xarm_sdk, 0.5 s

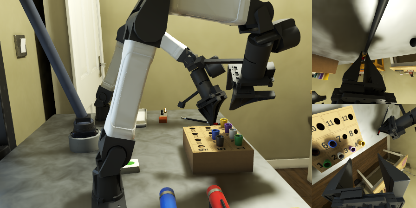R 411 -154 166, 16 56 -81, 21 79 58, 73. L 457 89 14, 32 -43 -85, 84 54 4, 11. Camera 65 -876 340, 18 95 -24, 98 -19 -3
right.set_servo_cartesian([411.1, -154.4, 165.7, 144.5, 0.2, 164.6])
right.set_gripper_position(824)
left.set_servo_cartesian([456.6, 88.8, 14.0, 177.1, 32.0, 121.0])
left.set_gripper_position(125)

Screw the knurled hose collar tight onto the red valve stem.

right.set_servo_cartesian([411.0, -154.4, 165.6, 144.5, 0.2, 164.6])
left.set_servo_cartesian([459.3, 89.1, 14.4, 176.5, 32.4, 120.8])
left.set_gripper_position(318)
